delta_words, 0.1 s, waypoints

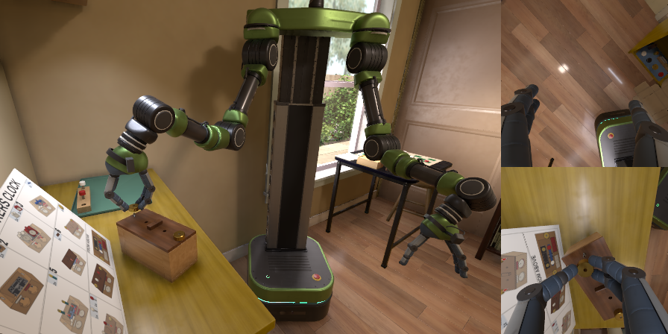R -291 305 537, -2 100 -2, 82 2 58, 16, tips 0 -18 145, 12 14 146, -12 16 146. L 548 492 554, -5 97 -22, -97 0 24, 126, tips 0 75 145, 12 -74 147, -12 -74 147. Base. Camera 1258, 1 34 94, 100 -3 0

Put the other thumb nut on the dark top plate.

R down 3 near 1 tipaway 1 ccw 1 tipright 1 close 14t500509497i500493498m500492497 L right 0 tipaway 0 B500500501
